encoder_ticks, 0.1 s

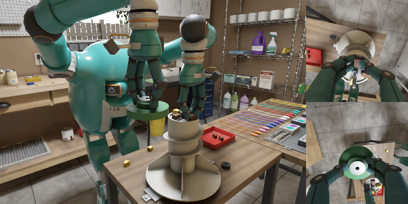R joints 136 49 -92 55 -67 100 35, 625 -167 333, -1 0 -100, -100 0 1, 39, tips 0 -29 145, 12 27 146, -12 29 146. L joints 127 35 -79 64 -77 95 -23, 583 12 250, -1 0 -100, 18 -98 0, 10, tips 0 14 145, 12 -13 147, -12 -13 146. Torso joints 387. Base. Camera 993 -393 459, -80 53 -29, 56 83 -3
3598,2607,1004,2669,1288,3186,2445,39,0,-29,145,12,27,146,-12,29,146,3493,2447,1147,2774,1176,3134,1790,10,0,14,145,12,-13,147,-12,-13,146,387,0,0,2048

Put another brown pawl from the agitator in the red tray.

3598,2607,1004,2670,1288,3186,2445,24,0,-2,135,12,8,141,-12,4,138,3498,2447,1149,2769,1179,3140,1787,0,0,3,141,12,-4,143,-12,-6,144,387,0,0,2048
